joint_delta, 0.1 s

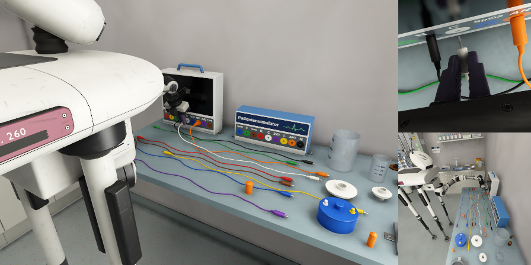R joints -66 98 86 88 -88 -72 -24, 852 207 59, 41 0 -91, 0 -100 0, 10. Torso joints 550. Base. Camera -103 -472 535, 77 47 -42, 51 -86 -2

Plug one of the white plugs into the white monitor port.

R502500499496500499501490 B500500500
